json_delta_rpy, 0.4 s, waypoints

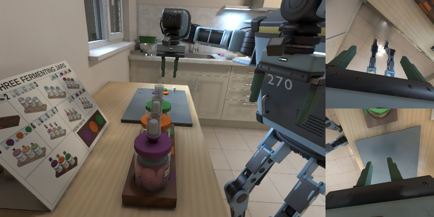R 416 -317 221, 1 1 -100, 92 -40 1, 36. L 336 107 244, 0 0 -100, 0 -100 0, 110. Base. Camera 725 355 396, -36 -84 -41, -93 37 5

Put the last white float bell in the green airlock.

{"right": {"position": {"x": -71.2, "y": -120.4, "z": -41.2}, "rotation": {"roll": -0.1, "pitch": 0.2, "yaw": 0.0}}, "left": {"position": {"x": 0.1, "y": 0.0, "z": 0.6}, "rotation": {"roll": 0.1, "pitch": 0.0, "yaw": 0.0}}}
